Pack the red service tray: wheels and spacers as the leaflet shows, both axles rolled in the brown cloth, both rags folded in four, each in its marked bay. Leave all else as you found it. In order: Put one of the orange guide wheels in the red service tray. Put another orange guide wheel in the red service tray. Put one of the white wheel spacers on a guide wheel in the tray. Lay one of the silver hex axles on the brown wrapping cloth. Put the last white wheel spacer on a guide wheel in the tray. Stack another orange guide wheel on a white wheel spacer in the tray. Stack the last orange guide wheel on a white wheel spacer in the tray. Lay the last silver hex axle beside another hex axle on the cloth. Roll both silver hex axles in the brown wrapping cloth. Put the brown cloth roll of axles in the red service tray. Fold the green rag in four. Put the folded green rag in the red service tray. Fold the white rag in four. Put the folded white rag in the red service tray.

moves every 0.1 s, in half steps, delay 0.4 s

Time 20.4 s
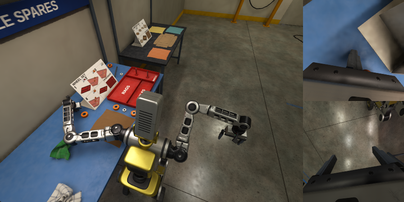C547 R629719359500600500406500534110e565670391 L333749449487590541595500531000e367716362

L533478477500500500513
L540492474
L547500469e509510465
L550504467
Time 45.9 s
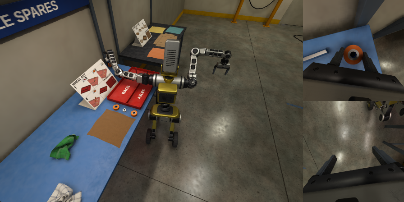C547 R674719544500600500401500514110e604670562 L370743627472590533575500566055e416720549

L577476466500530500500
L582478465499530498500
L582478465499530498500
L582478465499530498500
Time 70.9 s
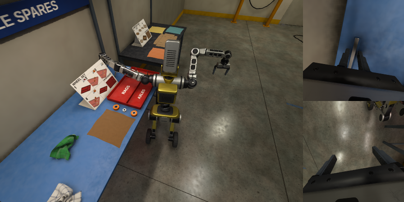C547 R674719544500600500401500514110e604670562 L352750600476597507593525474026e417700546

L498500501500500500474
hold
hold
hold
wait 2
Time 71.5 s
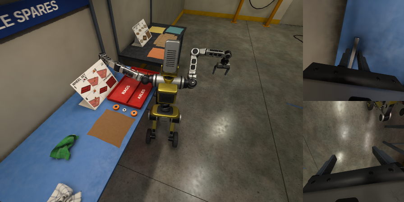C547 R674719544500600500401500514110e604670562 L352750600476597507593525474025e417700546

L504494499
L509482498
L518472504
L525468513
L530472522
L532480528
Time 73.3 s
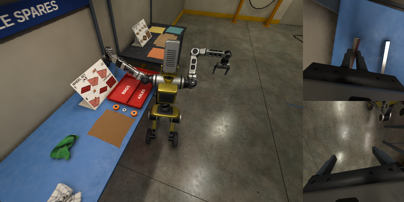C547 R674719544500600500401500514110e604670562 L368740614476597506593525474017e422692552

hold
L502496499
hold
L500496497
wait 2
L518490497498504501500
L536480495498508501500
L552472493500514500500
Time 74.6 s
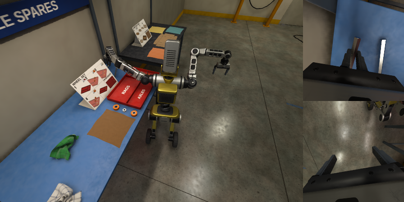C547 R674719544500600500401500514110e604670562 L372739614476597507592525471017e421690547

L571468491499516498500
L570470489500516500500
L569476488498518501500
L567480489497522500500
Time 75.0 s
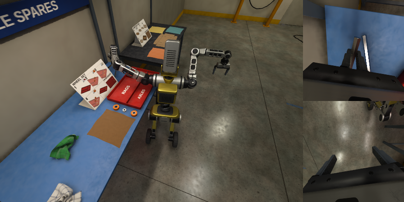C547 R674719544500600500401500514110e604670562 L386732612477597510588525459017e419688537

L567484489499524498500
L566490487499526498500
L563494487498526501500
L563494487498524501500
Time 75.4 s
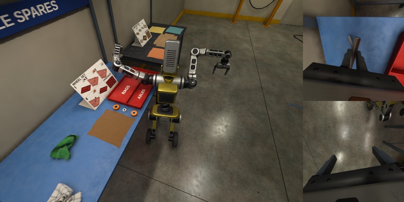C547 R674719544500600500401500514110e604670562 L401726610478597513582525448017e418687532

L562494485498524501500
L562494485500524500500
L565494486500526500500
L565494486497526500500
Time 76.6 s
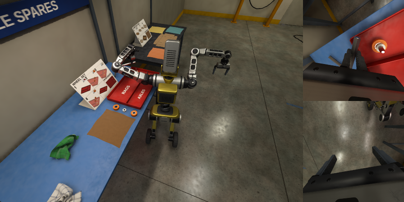C547 R674719544500600500401500514110e604670562 L444723601489597522541524412017e418686526

L562494485500524500500
L562494485501524502500
L562494485501524502500
L550496489498520501500
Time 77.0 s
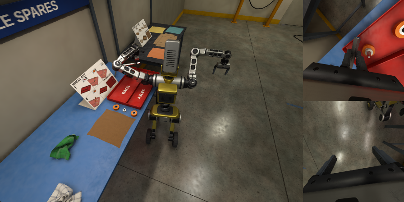C547 R674719544500600500401500514110e604670562 L458722599494597523523524406017e420682528

L532496493500512500500
L515496496500506500500
L504496499
hold
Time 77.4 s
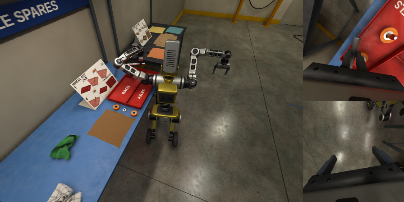C547 R674719544500600500401500514110e604670562 L472722595498597524505525403017e424677530

L500498500501500502500
hold
B499500500
B493500500
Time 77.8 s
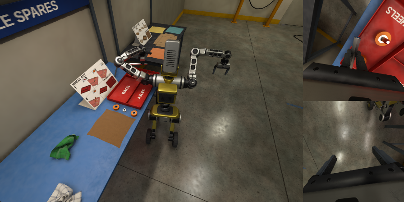C547 R674719544500600500401500514110e604670562 L476721594500597524499524403017e425675531

B481500500
B466500500
B454500500
B446500500
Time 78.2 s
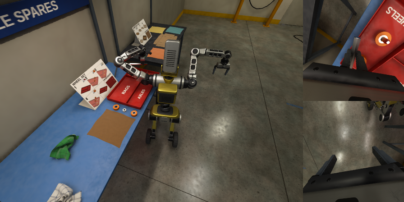C547 R674719544500600500401500514110e604670562 L476722594500597524499524403017e425675531

B441500500
B439500500
L499496498501500502500 B441500500
L500498500 B446500500
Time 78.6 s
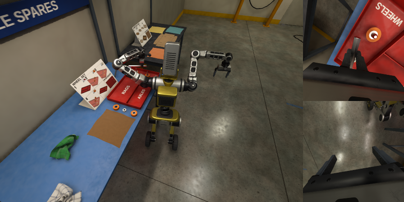C547 R672719531500600500401500514110e603670549 L474722582500597524499524403017e423675518

B455500500
B466500500
B479500500
B492500501
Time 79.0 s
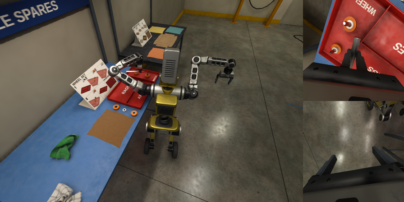C547 R668719504500600500401500514110e599670523 L470721555500597525499525403017e419675491

B500500505
B502500511
B501500519
B500500527
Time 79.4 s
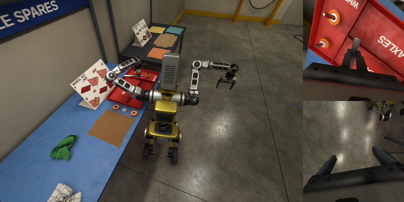C547 R666719488500600500401500514110e597670507 L468721539500597525500525403017e417675476

R498500501 L499498498 B499500534
B499500541
L499496498 B499500548
L499496498 B500500554
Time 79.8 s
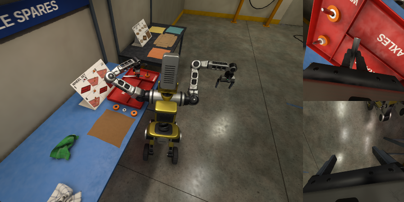C547 R665719493500600500401500511110e595670510 L465722538499597525503525403017e416675472

R501500502 B500500559
B500500564
R500500500 B500500569
L499498498 B500500573
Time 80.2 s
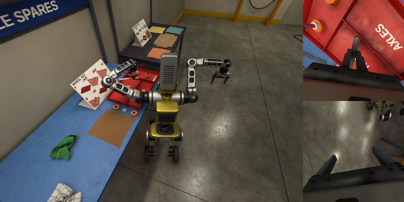C547 R658719509500600500400500499110e586670517 L454722529496597524514525404017e414675458

B500500576
B500500579
R500500500 B500500581
B500500582
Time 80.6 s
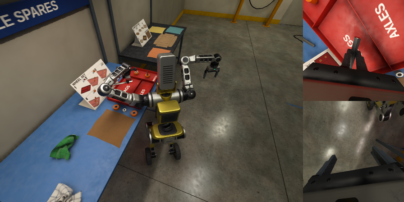C547 R643719533500600500402500479110e571670526 L440721512492597523533525409017e414675435

B500500582
R500500500 B500500582
B500500581
B500500580
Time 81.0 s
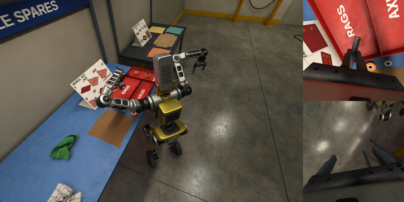C547 R619719557500600500410500457110e551670534 L426722488486597520554525419017e420675407

B500500577
B500500574
B500500571
B500500566
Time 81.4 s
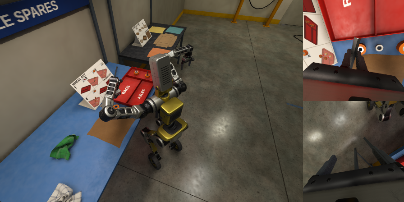C547 R588719576500600500424500435110e528671536 L419722461482597516572525435017e433675380

B500500561
R503500500 B500500556
B500500550
B500500543
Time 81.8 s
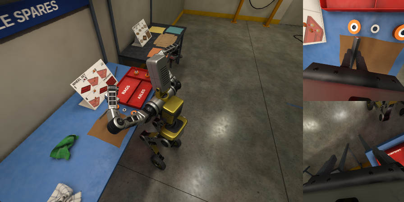C547 R557719585500600500440500420110e508671533 L418722435478597512585525453017e450675360

B500500536
L500498503 B500500530
B500500523
R503500500 B500500515
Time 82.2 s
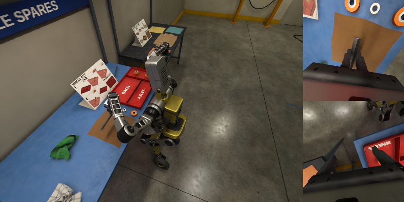C547 R533719588500600500455500411110e493670528 L422722416477597508592525469017e466675347

hold
hold
hold
hold
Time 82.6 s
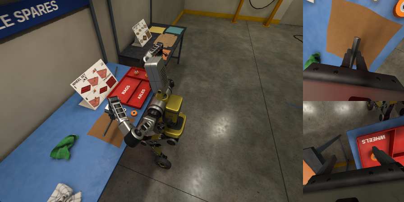C547 R519719587500600500464500407110e486670524 L425722406476597506594525478017e476675342

L490506513498502501500
L478514527498506501500
L466524538498508501500
L460530546500510500500
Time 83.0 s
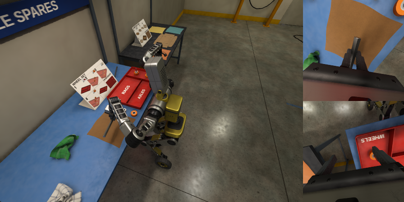C547 R518719587500600500465500406110e485670523 L426722405476597505594525479017e477675341

L455532553500510500500
L455532553498510501500
L456532551498510501500
L458534547500510500500e448506540
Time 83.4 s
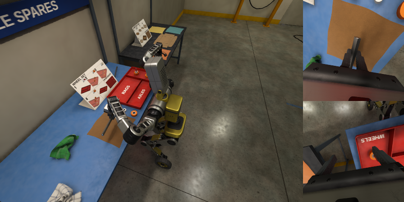C547 R518719587500600500465500406110e485670523 L421725410476597506594525475017e473672346

L467542536500508500500e450522526
L477550526
L488544514500502503500
L498534504
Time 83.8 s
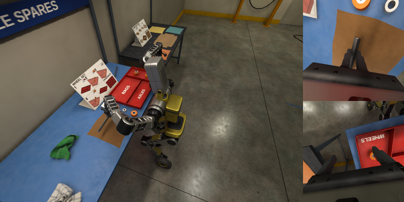C547 R518719587500600500465500406110e485670523 L411733421477597508591524468017e462667357

L502518499
hold
hold
hold
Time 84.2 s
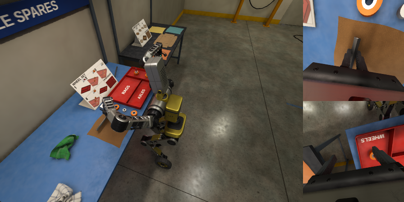C547 R518719587500600500465500406110e485670523 L406743428477597509590524464017e454671362

L500502500
L499506498
L500510497
L502510499
L500508500
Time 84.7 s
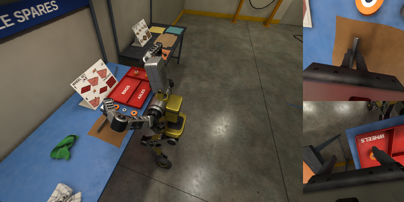C547 R518719587500600500465500406110e485670523 L406746428477597509590525464017e453672363

L500508500
L500508500
L500510500e491512495
Le491514495
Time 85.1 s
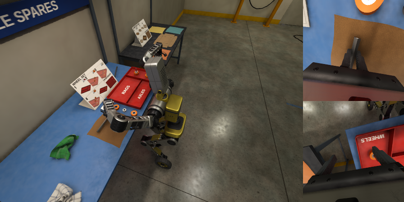C547 R518719587500600500465500406110e485670523 L406748427477597509590525464017e452672363

L500498500e502496503
Le505492506
hold
hold
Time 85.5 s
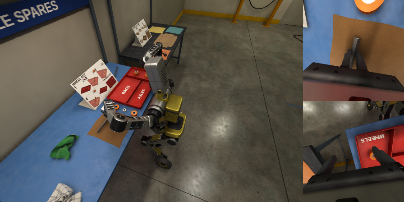C547 R518719587500600500465500406110e485670523 L406750428476597509590525464017e451673362

hold
hold
L502500499500500500510
L502500499500500500508
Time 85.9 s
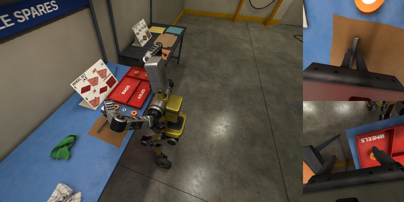C547 R518719587500600500465500406110e485671523 L406750428477597509590525464017e451673363

hold
hold
hold
hold
hold
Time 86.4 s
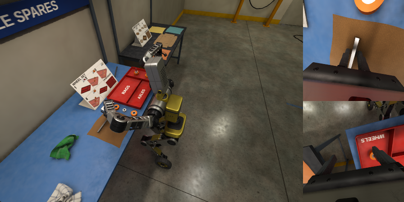C547 R518719587500600500465500406110e485670523 L406749427477597509590525464025e452673363

hold
L497502500
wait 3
L504480499
L509460495
L509446485500500497500
L505442474
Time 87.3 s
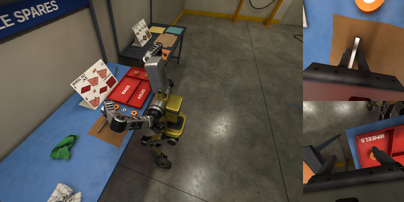C547 R518719587500600500465500406110e485670523 L406750427477597509590525464025e451673363

L496450455497498492500
L488462439494498489500
L481472429495498486500
L478474426495498486500
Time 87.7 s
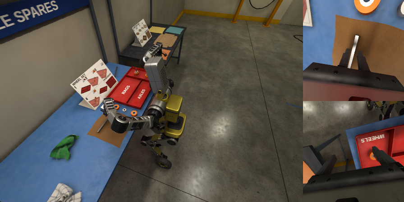C547 R518719587500600500465500406110e485670523 L407742426478597509590524464025e455672360

L477474424495500486500
L477472424495500486500
L475472426495498486500
L478474429493498488500
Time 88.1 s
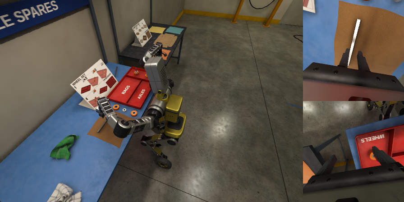C547 R518719587500600500465500406110e485670523 L405733414485599506592517465025e458674354

L483482442494498489500
L488488461
L493494480498500497500
hold
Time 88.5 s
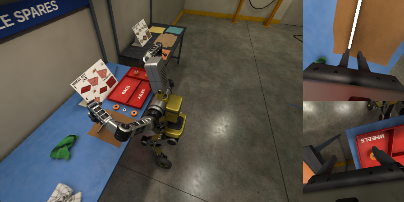C547 R518719587500600500465500406110e485670523 L400727397495600503593506465025e459676351

hold
hold
R500496500 L500494500
R500484500e500482500 L500482500e499486498
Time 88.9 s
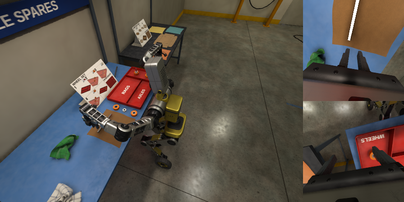C547 R518719587500600500465500406110e485670523 L397724388501600501594500465025e459677351

R500466500e500464500 L501468502e499470496
R500454500e500456500 L500456500e500458500
R500448500e503456500 L500448500e502454503
R500452500e503458500 L500452500e501456502
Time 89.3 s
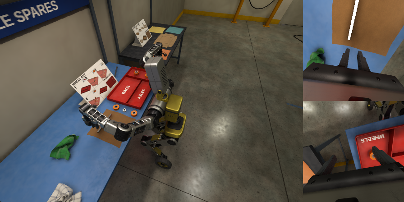C547 R518719587500600500465500406110e485670523 L397724388501600500594499465025e459676351

R500460500e500460500 L500460500e500460500
R500464500e498462501 L500464500e499462498
R500464500e498462501 L500464500e500462497
R500472500e497462500 L500472500e499464496
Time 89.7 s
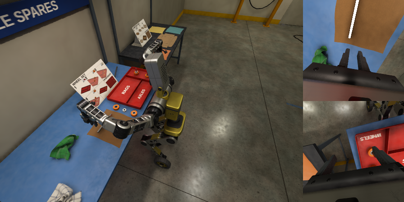C547 R518709587500600500465500406110e485662523 L397714388501600500594500465025e459668351

R500488500 L500488500
hold
hold
hold
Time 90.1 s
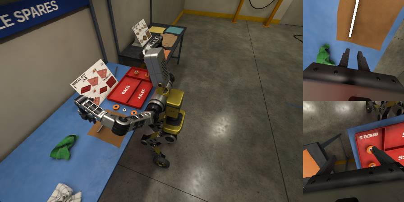C547 R518700587500600500465500406110e485653523 L397705388501600500594500465025e459659351

hold
hold
hold
R504500499499498498500
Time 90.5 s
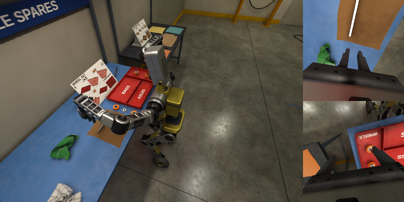C547 R518699587500600500465500406110e485650523 L397704388501600500594499465025e458657351

R510498500499496496500
R513498500499494496500e496508505
R516498501500492493500e493512508
R520498500498490491500e493512508
R523496497497488490500e495510509
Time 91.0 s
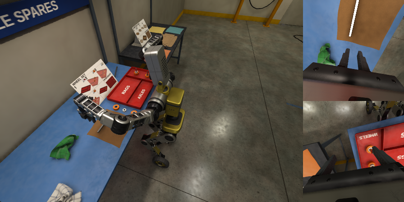C547 R519699587501600500466500406110e485650523 L397704388501600500594500465025e458657351

R526494498496486488500e493514510
R530492497496484485500e493516513
R533490497493484485500e491520515
R536488495492482483500e491522517
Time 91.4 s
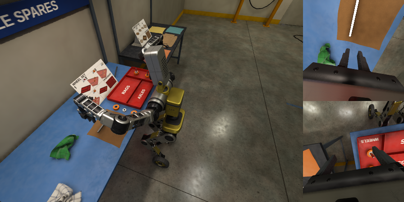C547 R523698587506600499472501404110e484652525 L397704388501600500594500465025e458657351

R540486492491480482500e491524517
R538482491490478480500e491526517
R540478489486478478500e492528519
R540474487483476478500e493530520
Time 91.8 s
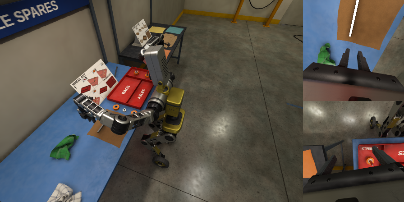C547 R529696586517598497484499401110e483656528 L397704388501600500594500465025e458657351

R541470484482476476500e491532522
R539466482479476476500e491536522
R535462480476476476500e493538523
R532458476472476476500e494540522
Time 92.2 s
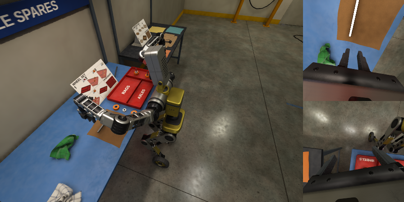C547 R538692584533594492500491400110e481661532 L397704388501600500594500465025e458657351

R528454474469478476500e496542524
R521450471466478476500e496546524
R514446469463480475500e497546522
R506442465462482476500e500548523
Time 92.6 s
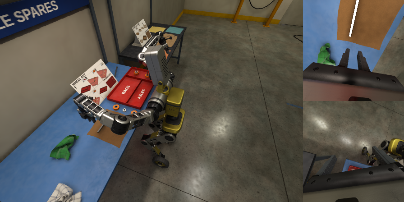C547 R546684580552584485516473405110e479669536 L397704388501600500594500465025e458657351

R496440462459486479500e503550523
R486440463454488480500e504550522
R477442460453490481500e506552521
R465444458453494481500e509558521
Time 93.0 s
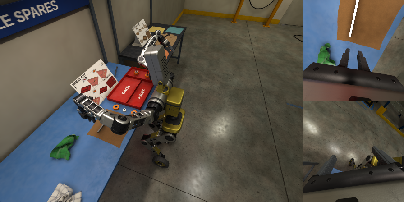C547 R550673574569568475523447419110e478678541 L397704388501600500594500465025e458657351

R453446458451500482500e513556523 Le502496499
R443452458451504485500e516554523
R431460457452506487500e516558518
R417468455453512488500e520556520
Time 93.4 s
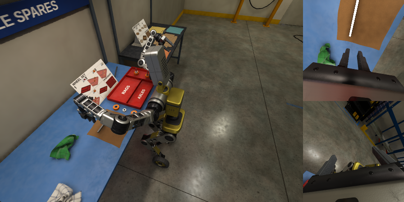C547 R547660565581545462519420443110e479689546 L397704388501600500594500465025e458657351

R397476448459520483500e526560520
R370486433483528465500e529564518
R372494422526528439500e523550510
R408500430559518426500e512530503
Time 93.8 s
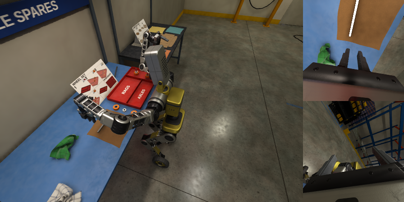C547 R533650555583519448507403476110e482701550 L397704388501600500594500465025e458657351

R443498443568510428500e502510499
R459496451566506432500e498502497
R463498452564504433500e495502494
R463502452563504434500e496502495
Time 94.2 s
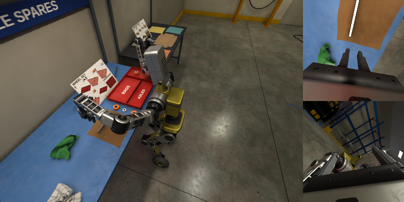C547 R507647541574495433471408475110e487714553 L397704388501600500594500465025e458657351

R461504452562504432500e498502497
R456504446562508430500e496500495
R445506432563512428500e492496493
R427514415567520426500e490490493
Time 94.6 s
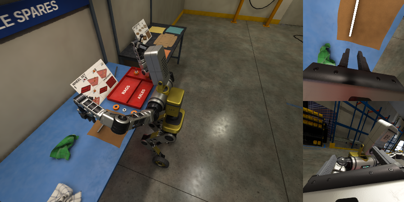C547 R499647531569494427435449443110e486715552 L397704388501600500594500465025e458657351

R405524396571532422500e488486491
R385538384571544422500e487476493
R377554386569552429500e484474489
R375568400565558437500e484472489
